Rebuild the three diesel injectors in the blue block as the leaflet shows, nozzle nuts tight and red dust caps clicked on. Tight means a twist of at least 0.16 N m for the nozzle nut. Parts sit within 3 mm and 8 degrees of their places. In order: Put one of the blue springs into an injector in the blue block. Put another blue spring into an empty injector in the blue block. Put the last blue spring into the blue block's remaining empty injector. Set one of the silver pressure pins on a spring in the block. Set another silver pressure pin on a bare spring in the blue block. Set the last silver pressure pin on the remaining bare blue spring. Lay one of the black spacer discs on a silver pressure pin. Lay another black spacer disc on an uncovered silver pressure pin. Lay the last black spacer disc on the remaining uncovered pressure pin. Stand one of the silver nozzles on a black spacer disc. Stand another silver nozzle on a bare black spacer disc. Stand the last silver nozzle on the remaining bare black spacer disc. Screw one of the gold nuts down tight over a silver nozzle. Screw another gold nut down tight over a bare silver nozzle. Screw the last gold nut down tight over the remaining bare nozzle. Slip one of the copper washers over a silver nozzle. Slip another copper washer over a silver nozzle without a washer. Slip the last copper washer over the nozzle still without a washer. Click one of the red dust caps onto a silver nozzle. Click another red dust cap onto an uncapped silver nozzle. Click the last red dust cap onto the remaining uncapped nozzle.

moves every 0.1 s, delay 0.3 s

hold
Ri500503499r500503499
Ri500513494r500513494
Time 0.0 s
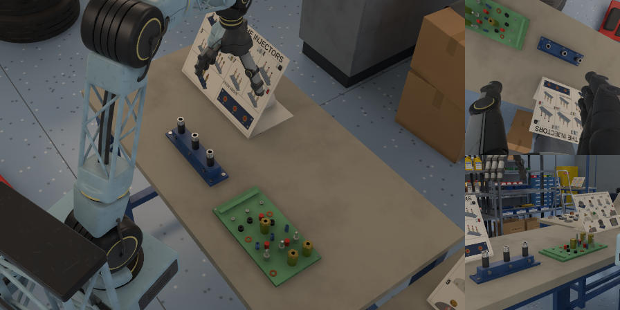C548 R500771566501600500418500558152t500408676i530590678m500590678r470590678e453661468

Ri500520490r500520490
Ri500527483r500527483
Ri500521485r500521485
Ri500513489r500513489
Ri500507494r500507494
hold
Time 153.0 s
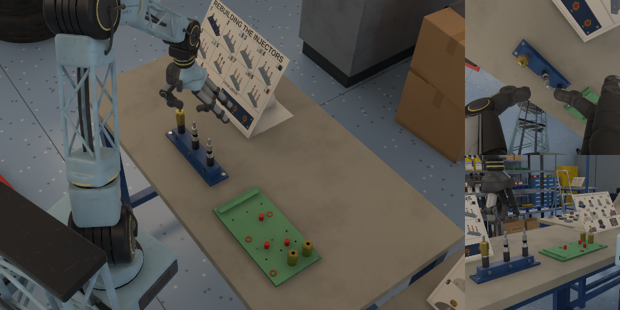C548 R471810572504600499596496472039t500467658i530618663m500530660r470622660e430667493

R537512448499510500500r500503497e510497490
R537513448499511499500r500503497e510498493
R536513448499511499500e513498493
R536513447500510499500r500506494e516499495
R537513447500510499500e517500497
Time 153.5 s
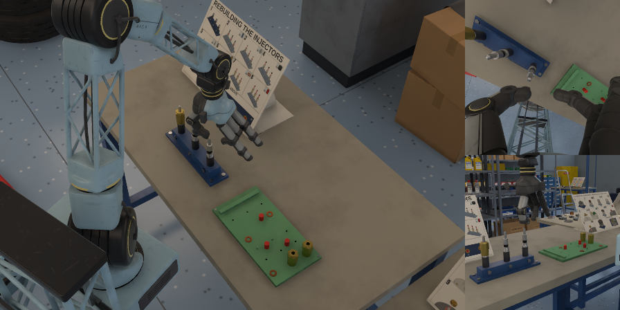C548 R491816545503600498589497455038t500468658i530624658m500530660r470619662e437664484

R537512448499510499500e519502498
R537512449499511499500e521504500
R537513448499511500500
R536513448499510500500
R536512448499510499500
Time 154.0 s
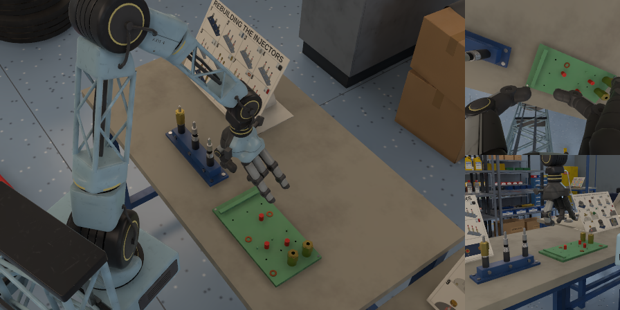C548 R511823517503600498579496439038t500468658i530625657m500530660r470619662e446664481

R537512448499510499500
R537513448500510499500
R535514451500510499500
R530515457499509499500
R521517470499505499500
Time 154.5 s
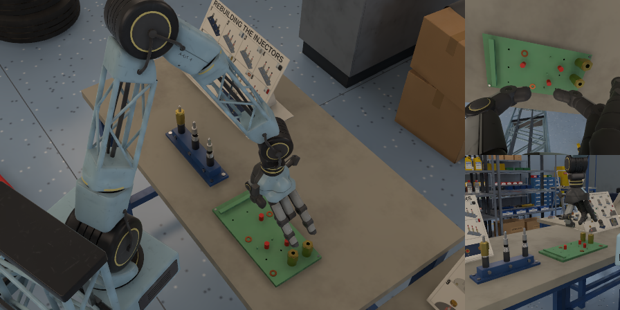C548 R530829490502600496566496425038t500468658i530625657m500530660r470619662e461667481

R513519483
R505515492
R501509497
hold
hold
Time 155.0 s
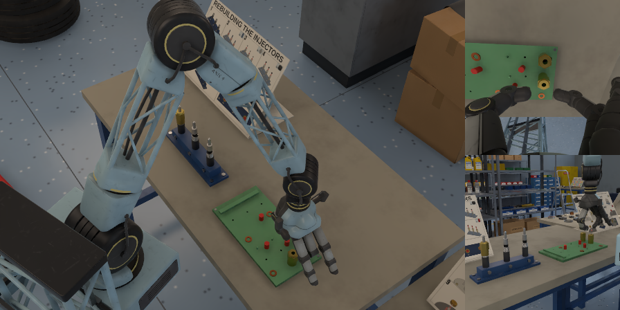C548 R543837471502600496557496418038t500468658i530625657m500530660r470619662e478673481

hold
hold
hold
R500507500
R499514500500499500500
R499517499
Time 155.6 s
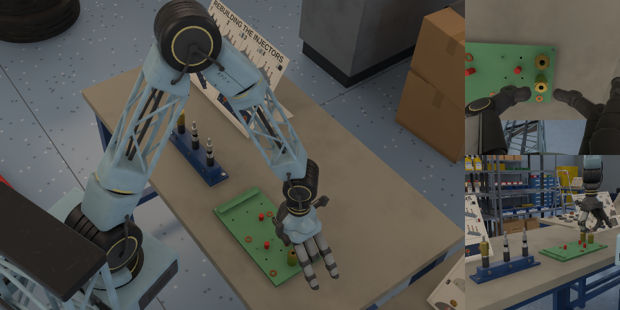C548 R544840470503600496557495418038t500468658i530625657m500530660r470619662e480674481

R500515499
R500511500
R500508500
R500504500
R500502500
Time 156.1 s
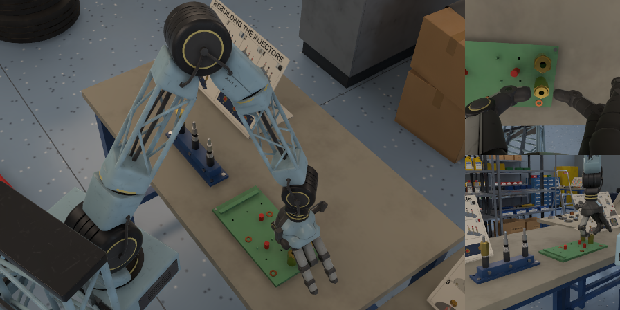C548 R544846470502600496558495419038t500468658i530625657m500530660r470619662e486677482

hold
hold
hold
hold
hold
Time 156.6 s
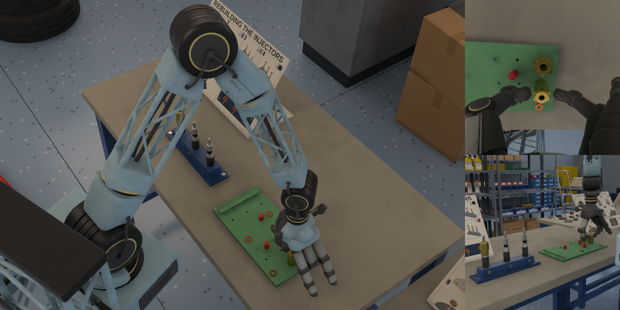C548 R544849470503600496558495419038t500468658i530625657m500530660r470619662e488678482

Rt500504500m500496500
Rt500505500m500495500
Rt500505500m500495500
Rt500504500m500495500
Rt500503500m500495500
Rt500503500m500495500
Rt500498500m500498500
Rt500500499i500499501m500497498r500505496
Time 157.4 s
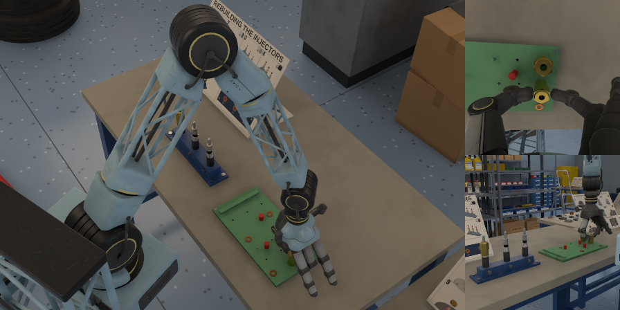C548 R544849470503600496558495419029t500472658i530625657m500525660r470619662e488678482

Rt500502498i500494505m500495497r500501499
Ri500493506m500495497r500496503
Rt500504498i500492506m500494498r500492506
Ri500492506r500494505
Rt500504499i500492506r500497502
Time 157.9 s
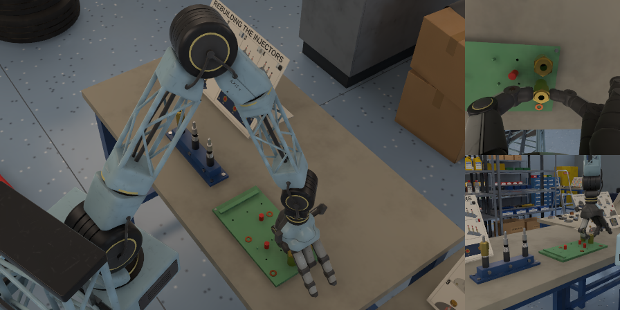C548 R544849470503600496558495419023t500473658i530621660m500520660r470619662e488678482

Ri500492505r500499501
Ri500492505
R499493502500499500500t500505498i500492505m500492497r500498501
R497480504500497500500i500492505m500492496
R488472515500490500500t500506498i500492504m500491496r500498501
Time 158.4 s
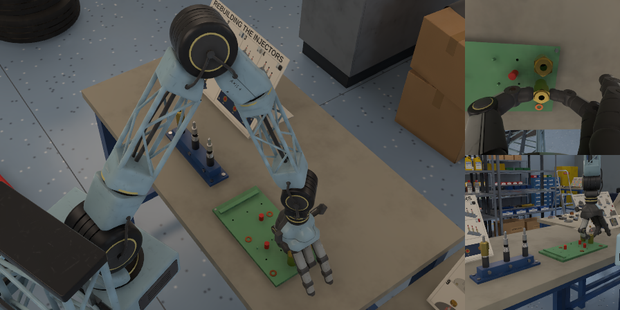C548 R544849470503600496558495419022t500474658i530609668m500520660r470609669e488678482

R477473531500481500500i500493504r500496502
R469477544500474500500i500494503r500495503
R466480548500472501500
R467480547500472501500r500496502
R467480547500472501500
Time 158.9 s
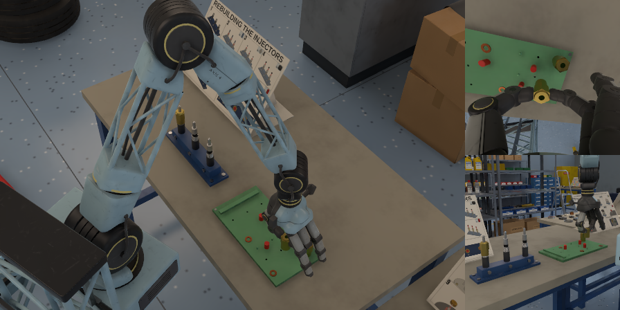C548 R539839476504600497569495428022t500475658i530599674m500520660r470606671e476672481

R467479547500472501500
R467479547500472501500r500498501
R467480548500472501500
R467480547500472501500
R467480547501472501500
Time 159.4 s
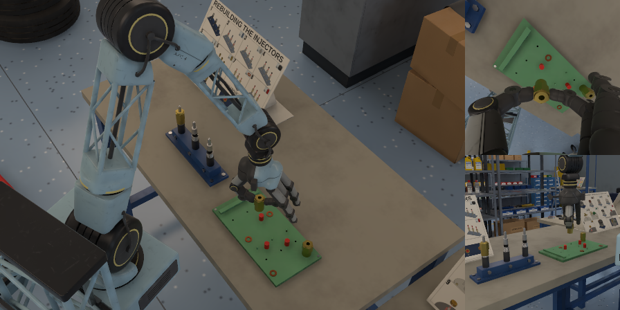C548 R520827504505600498597495477022t500475658i530595676m500520660r470600674e457665478

R468480547501472501500
R467480547500473502500
R467480548500473501500
R467480548501472501500
R468479547501472501500
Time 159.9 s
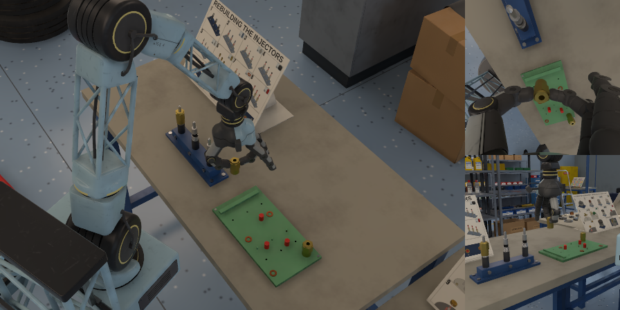C548 R502817529505600500596495528022t500475658i530595676m500520660r470599675e447661473

R468479547500472501500
R467480548500472501500
R468485547500474501500
R470494544500478501500
R477506534500485501500
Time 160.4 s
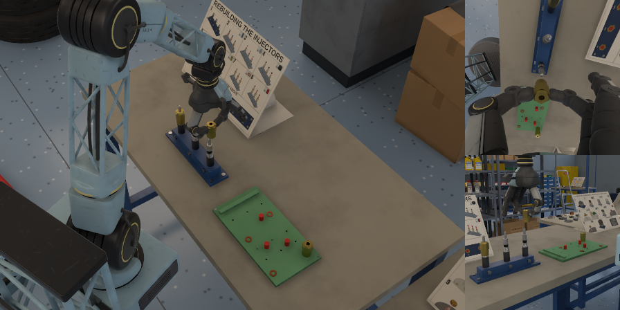C548 R485806554504600502570496572022t500475658i530595676m500520660r470599675e442661475

R486517520501493501500
R495518508
R499513501
R500506500
hold
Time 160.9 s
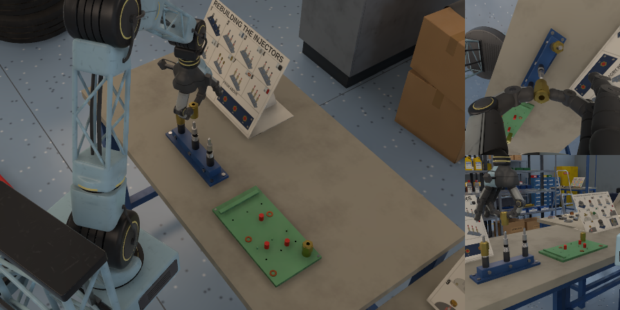C548 R472808571502600502546497588022t500475658i530595676m500520660r470599675e442664485

R501500500
hold
R500500500
hold
hold
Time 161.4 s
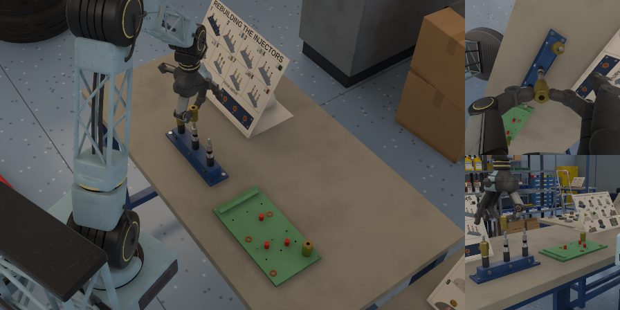C548 R472810571502600503547496588022t500475658i530595676m500520660r470599675e442665487

hold
R500503499
R500508499500500499500
R500514500
R500519500
R500522499
R500522499
R500520500
